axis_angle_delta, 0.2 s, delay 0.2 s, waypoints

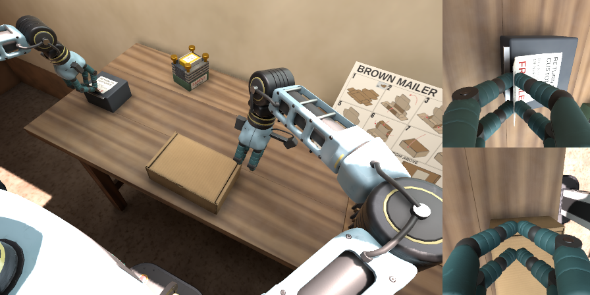R 461 -149 989, -17 1 -99, -98 4 17, 0, tips 19 -5 130, 19 8 130, -19 7 131, -19 -7 131. L 521 450 951, 31 0 -95, 95 0 31, 0, tips 19 4 131, 19 -8 131, -19 -8 131, -19 4 131. Base. Camera 112 -210 1512, 55 22 -81, 43 -90 5

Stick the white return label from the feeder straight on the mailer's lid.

right position: 0.0 0.0 0.0; gripper: 0.1; thumb: 0.0 0.2 -0.1; index: 0.0 -0.4 -0.2; middle: 0.0 -0.3 -0.1; ring: 0.0 0.3 -0.1
left position: 0.8 0.0 1.8; gripper: 0.0; thumb: 0.0 -1.6 -0.9; index: 0.0 2.3 -1.4; middle: 0.0 2.2 -1.3; ring: 0.0 -2.3 -1.4
base: 0.0 0.0 0.0
